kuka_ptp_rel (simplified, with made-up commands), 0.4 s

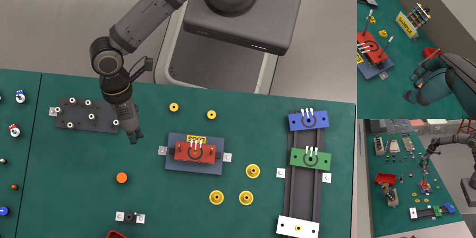R joints 4 17 -29 100 54 57 -82, 497 -119 114, 0 10 -99, 90 42 5, 21, tips 13 22 104, 18 55 105, 4 56 105. Torso joints 429. Base. Camera 703 50 1344, -20 -6 -98, -27 96 -1

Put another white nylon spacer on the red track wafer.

PTP_REL {A1 9.21, A2 12.57, A3 1.79, A4 -8.76, A5 4.06, A6 8.63, A7 -14.84}
GRIP(20.4)
SET_thumb({thumb_x 0.0, thumb_y -2.8, thumb_z 0.9})
SET_index({index_x 0.0, index_y 2.6, index_z 0.8})
SET_middle({middle_x 0.0, middle_y -0.3, middle_z 0.3})
